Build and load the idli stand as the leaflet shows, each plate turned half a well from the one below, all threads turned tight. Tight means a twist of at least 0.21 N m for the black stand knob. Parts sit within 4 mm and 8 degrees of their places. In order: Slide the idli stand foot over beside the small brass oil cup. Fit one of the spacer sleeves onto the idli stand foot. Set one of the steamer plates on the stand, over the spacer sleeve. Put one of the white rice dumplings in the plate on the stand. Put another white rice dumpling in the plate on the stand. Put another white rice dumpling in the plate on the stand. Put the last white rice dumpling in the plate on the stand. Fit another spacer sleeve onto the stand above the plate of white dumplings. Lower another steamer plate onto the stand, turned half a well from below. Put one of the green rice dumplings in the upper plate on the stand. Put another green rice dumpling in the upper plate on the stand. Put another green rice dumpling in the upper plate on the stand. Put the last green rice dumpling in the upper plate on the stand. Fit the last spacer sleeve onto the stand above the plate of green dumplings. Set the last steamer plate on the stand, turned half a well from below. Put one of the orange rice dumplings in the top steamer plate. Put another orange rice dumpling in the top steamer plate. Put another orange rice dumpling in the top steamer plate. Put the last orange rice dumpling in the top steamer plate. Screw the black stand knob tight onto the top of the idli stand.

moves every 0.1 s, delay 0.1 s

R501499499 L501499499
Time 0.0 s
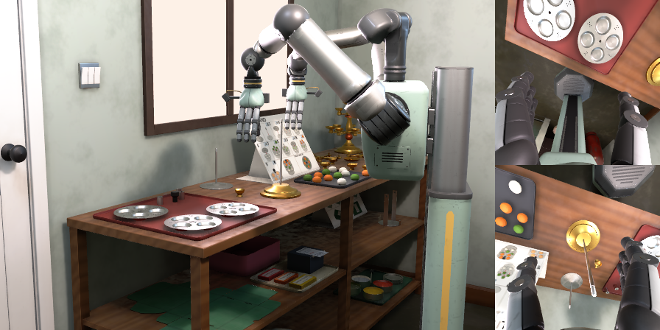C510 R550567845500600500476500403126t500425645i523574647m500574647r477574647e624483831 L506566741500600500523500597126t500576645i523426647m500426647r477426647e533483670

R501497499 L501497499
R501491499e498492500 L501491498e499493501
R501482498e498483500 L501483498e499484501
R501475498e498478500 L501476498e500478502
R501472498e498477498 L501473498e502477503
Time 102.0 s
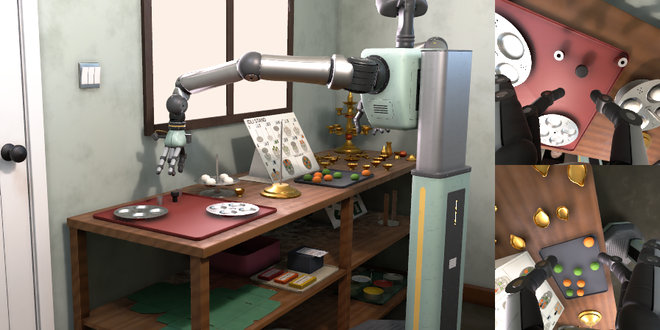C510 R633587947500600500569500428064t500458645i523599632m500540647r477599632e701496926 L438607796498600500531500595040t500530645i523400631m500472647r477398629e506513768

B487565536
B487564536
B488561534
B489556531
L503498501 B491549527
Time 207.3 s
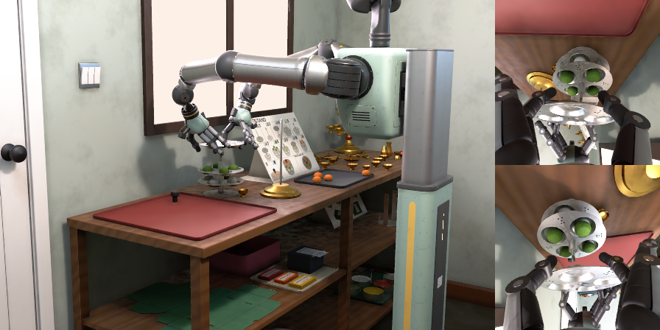C510 R488590856472588461579497438066t500458645i523596635m500542647r477600631e584500867 L464591824531588535422503562066t500542645i523402633m500459646r477403634e492513739

R497498512 L502499512
hold
hold
hold
hold
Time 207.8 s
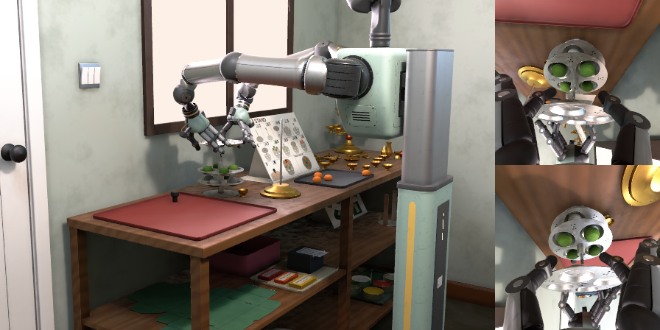C510 R487589861473588461580498440066t500458645i523596635m500542647r477600631e581501865 L464591828530588537420502560066t500542645i523402633m500459646r477403634e495513746

hold
R500506497501498500500 L505510497501499500500
R500513497502496500500 L507518495502497500500
R499516496502497499500e488517494 L506520494502496500500
R499514496501498499500 L505516496
R500512497501499500500 L504514498
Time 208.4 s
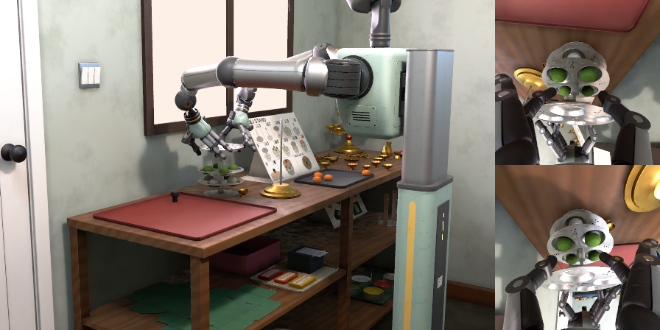C510 R487594861475589462583499444066t500458645i523596635m500542647r477600631e579505864 L465596827529587540417501556066t500542645i523402633m500459646r477403634e491518739

R501510499 L504511500
R501510499 L504510500
R501509498 L502509498m500502500
R501505498t500499500i500504497m500500499r500502498 L501506497t500501500i500496496m500500501r500494495
Lt500501500m500499500
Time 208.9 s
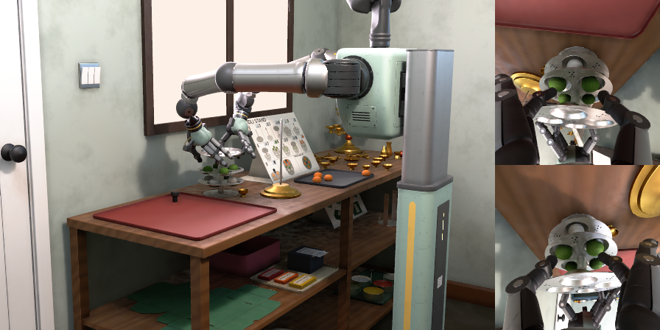C510 R486600861476589463583500445064t500458645i523596635m500540647r477600631e577509863 L466602827528587540417501556064t500542645i523402633m500460647r477403634e491521739

R502499499r500502498 Lm500499500r500496496
Ri500504496r500503497 Li500498498r500498498
Ri500504497
hold
Li500498498
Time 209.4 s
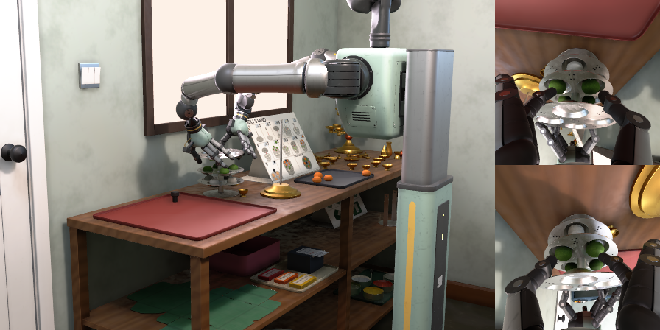C510 R486601861476589463583500444065t500458645i523599632m500541646r477600631e577509863 L466603827528587540417501556066t500543645i523403634m500459647r477398630e491522739

Rm500500501 Lt500499500
R502499498 L502499498
Li500496497
R501498498m500499500
L502499498i500495496
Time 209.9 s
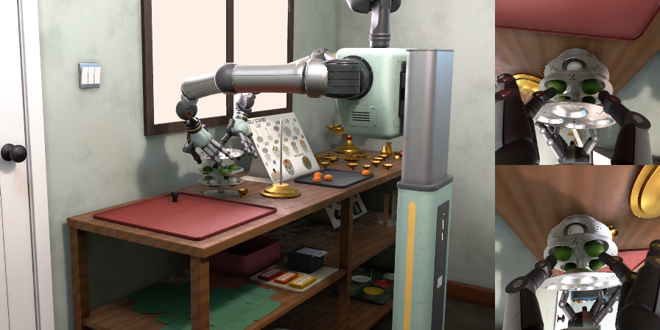C510 R487601861476589463583499444066t500458645i523602629m500541647r477600631e577509863 L466603827528587540417501556066t500542645i523404635m500459647r477398630e491522739

R501499499 Li500496496
Rm500499500 Li500496496
hold
R500503499500498500500 L503504498500498500500
R498510500500495500500 L504511497500495500500
R498513500500496500500 L504513497500495500500
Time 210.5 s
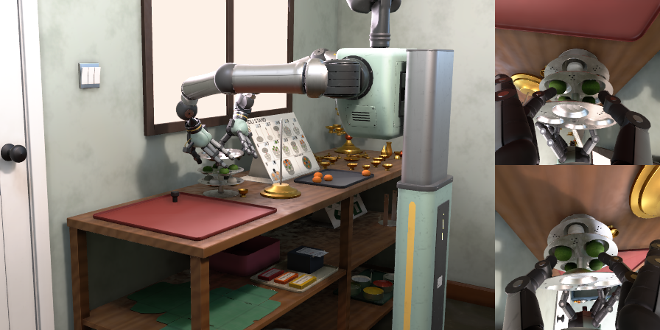C510 R486601861476589462584500446065t500458645i523602629m500541647r477600631e576510863 L466604827528587540417501555066t500542645i523401632m500459647r477398630e491522738

R499510499500498500500 L502510497
R501505499 L502505498
R502501499m500499499 L502501499
hold
hold
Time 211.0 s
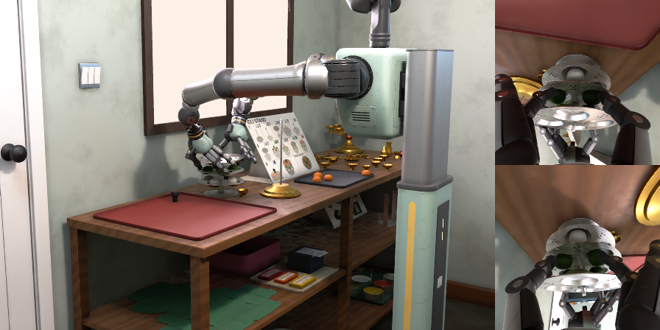C510 R485606861478589461586499449065t500458645i523602629m500540647r477600631e574514860 L467609826526587541414501552065t500542645i523401632m500459647r477398630e490526735

R503500502m500501500 L500500496t500501500
R504500505t500498500m500503501 L499500494t500502500m500498500
R506499507 L497499491
R507496508m500502500 L497496489
R507491509 L496491488
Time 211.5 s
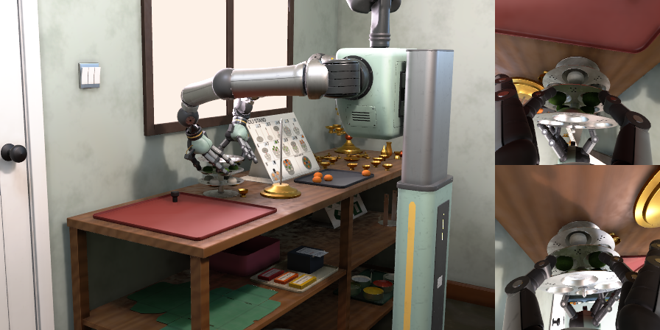C510 R486606863478589461586499449067t500457645i523602629m500542647r477600631e574514861 L465609824526587541414501552067t500543645i523401632m500458647r477398630e489526734

R508486510 L497485489
R514482509501500499500e506492506 L502476489500499500500
R522480508503501498500e513488511 L512472490500498500500
R536483510505501497500e524484518 L530474489498496501500
R548488512506501496500e533484523 L548481489497493502500
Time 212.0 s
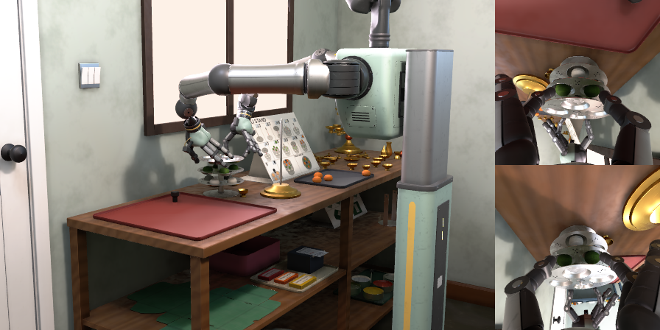C510 R492599868478590463586499448069t500456645i523602629m500542646r477600631e580508866 L465600819525587542413501550069t500544645i523401632m500458647r477398630e486521725

R556491515507501495500 L558487491496491502500
R558491516508501495500 L563492493496490502500
R557491516508501495500e540489518 L564500497496491501500
R556491516507501495500e540493516 L563506501496491501500
R556492515507501494500e538496513 L560514506495490501500
